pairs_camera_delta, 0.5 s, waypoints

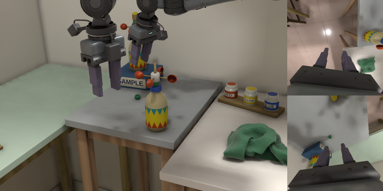R -14 -121 1262, -17 81 56, -70 31 -65, 39. L -89 -20 913, 4 91 41, 73 -31 61, 44. Base. Camera 571, -4 -91 -40

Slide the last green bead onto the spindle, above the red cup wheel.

R: position x=-12 y=+88 z=+104 rotation rx=+2.0 ry=-16.9 rz=-4.7 | L: position x=+0 y=+0 z=+0 | base forward=+0 left=+0 turn_left=+0.0
